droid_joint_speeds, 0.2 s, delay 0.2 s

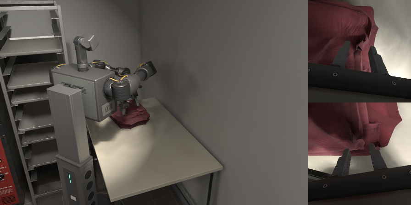R joints 95 -2 -121 102 -48 -14 35, 460 37 138, 17 21 -96, -38 -89 -26, 39. L joints 85 2 -109 54 -54 23 -70, 618 -5 147, -6 -39 -92, -61 -71 34, 40. Torso joints 858. Base. Camera -1003 -1076 1079, 79 44 -43, 49 -87 1

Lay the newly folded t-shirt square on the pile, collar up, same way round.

[-0.14, -0.03, -0.06, -0.16, 0.06, -0.04, -0.13, 0.64, -0.10, -0.04, -0.03, -0.06, 0.07, -0.04, -0.02, 0.63, 0.000, 0.000, 0.000, 0.00]
